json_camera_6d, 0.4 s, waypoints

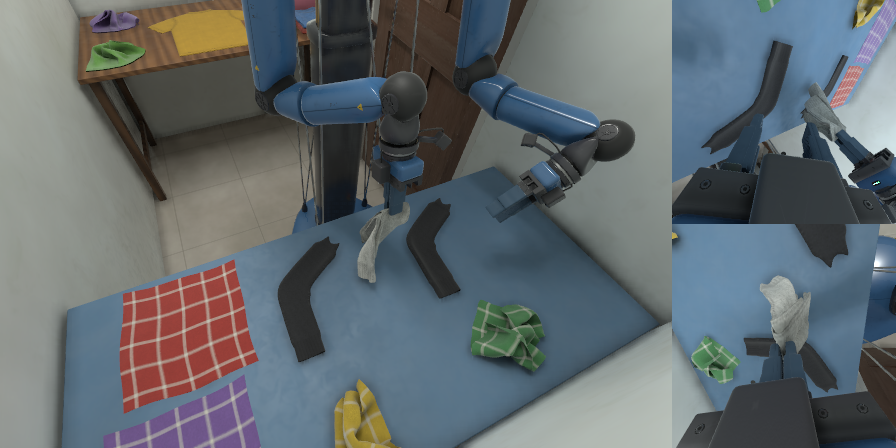R 118 -37 676, 5 75 66, -45 -57 68, 6. L 344 -25 700, -70 57 42, -60 -16 -78, 50. Base. Camera 1444, 2 -61 -79
{"right": {"position": [0.118, -0.037, 0.676], "rotation": [-0.889, 0.334, -0.312, -0.455, -0.574, 0.681], "gripper": 0.006}, "left": {"position": [0.344, -0.025, 0.700], "rotation": [0.380, 0.803, -0.458, -0.603, -0.161, -0.782], "gripper": 0.050}, "base": [0.000, 0.000, 0.000]}

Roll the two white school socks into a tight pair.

{"right": {"position": [0.124, -0.044, 0.661], "rotation": [-0.897, 0.319, -0.306, -0.437, -0.537, 0.722], "gripper": 0.007}, "left": {"position": [0.331, -0.028, 0.706], "rotation": [0.424, 0.872, -0.244, -0.440, -0.037, -0.897], "gripper": 0.047}, "base": [0.000, 0.000, -0.001]}
